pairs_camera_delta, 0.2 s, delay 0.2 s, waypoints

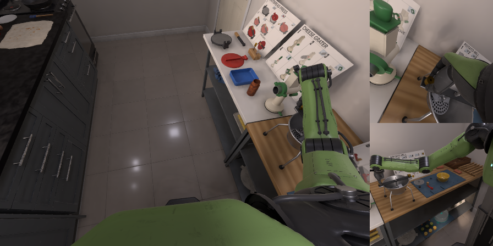R 546 -79 704, 0 53 85, 100 -3 2, 11, tips 14 28 125, 16 64 125, 7 45 69, -11 42 62. Base. Camera 1633, 0 -52 -85

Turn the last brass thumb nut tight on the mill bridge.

position x=+0 y=-1 z=-1 grip=+2 thumb thumb_x=+3 thumb_y=-2 thumb_z=+0 index index_x=-1 index_y=+4 index_z=+0 middle middle_x=+0 middle_y=+0 middle_z=-1 ring ring_x=+0 ring_y=+0 ring_z=+0 | base forward=+0 left=+0 turn_left=+0.0
